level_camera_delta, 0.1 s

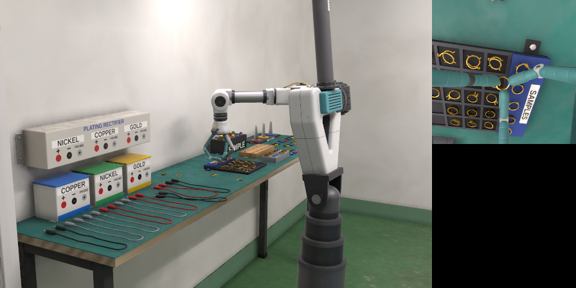R 26 523 2167, 3 100 8, -64 -4 77, 15, tips 0 -14 166, 12 7 167, -12 7 167. Base. Camera 542, 0 19 98, 100 0 0

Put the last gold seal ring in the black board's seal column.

R587500528499500498485t500503498i497498499m502498499 B500500500
